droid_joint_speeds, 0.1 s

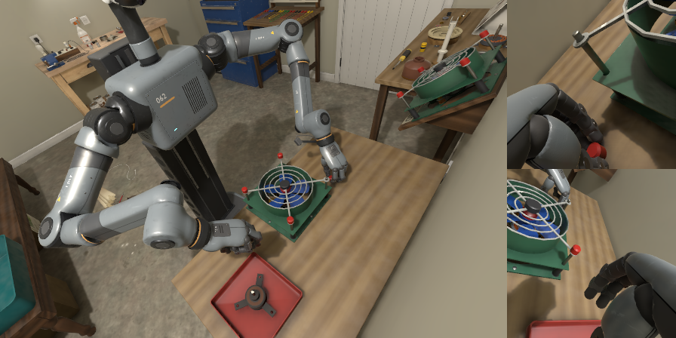R joints 7 63 -7 126 75 -69 -12, 497 -249 174, 1 0 -100, 64 77 1, 50, tips 17 14 123, 27 80 124, 6 80 125, -13 40 66. L joints 65 69 -103 106 24 -24 71, 563 183 17, 0 0 -100, -89 46 0, 16, tips 16 -28 124, 25 -61 125, 6 -61 125, -13 -40 67. Torso joints 658. Base. Camera 773 -376 731, -51 47 -72, 80 57 -20

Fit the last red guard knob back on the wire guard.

[-0.12, 0.06, 0.18, -0.03, 0.19, -0.05, -0.24, 0.48, 0.000, 0.000, 0.000, 0.000, 0.000, 0.000, 0.000, 0.000, 0.000, 0.000, 0.000, 0.000, 0.00, 0.00, 0.00, 0.00, 0.00, 0.00, 0.00, 1.00, 0.000, 0.000, 0.000, 0.000, 0.000, 0.000, 0.000, 0.019, -0.004, 0.000, 0.000, 0.000, 0.000, 0.000, 0.000, 0.00]
